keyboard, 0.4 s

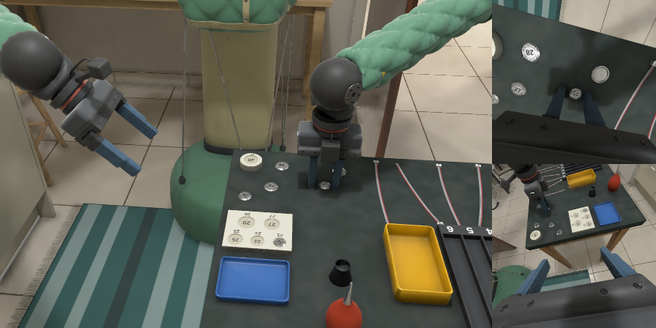R -171 462 648, 70 71 -7, -9 0 -100, 96. L 152 588 721, 0 100 0, 100 0 -9, 33. Camera 600, 0 61 80, 100 0 0

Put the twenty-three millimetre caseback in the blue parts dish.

L> s1 x13
